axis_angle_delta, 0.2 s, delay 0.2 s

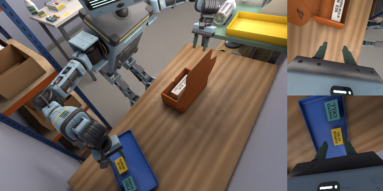R 505 -573 91, 19 -8 -98, -38 -92 0, 50. L 518 158 167, -1 -36 -93, -100 6 -1, 50. Base. Camera 828 -565 776, -50 38 -78, 77 60 -20

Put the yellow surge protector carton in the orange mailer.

right position: 0.0 -1.0 -0.1; rotation: 0.04 -0.04 -1.00 0.9
left position: 0.0 0.0 0.0
base: 0.0 0.0 0.0
